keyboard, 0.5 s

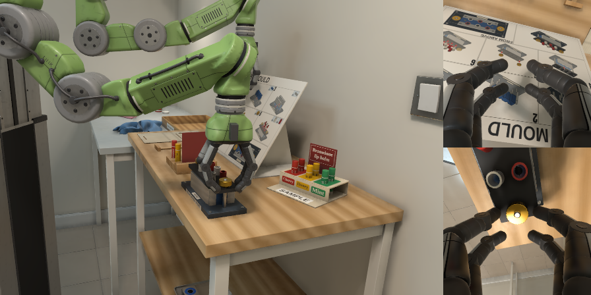R 22 271 715, 0 100 0, 99 0 17, 40, tips 18 -28 147, 18 28 147, -18 23 147, -18 -23 147. L 70 112 1182, 0 100 0, -55 0 84, 23, tips 18 19 147, 18 -20 146, -18 -19 146, -18 19 146. Base. Camera 346, 1 26 96, 100 -4 0

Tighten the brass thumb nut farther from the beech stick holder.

R> a2 r20 s4 e1 x6 thumb 0 1 0 index 0 -1 0 L> x1
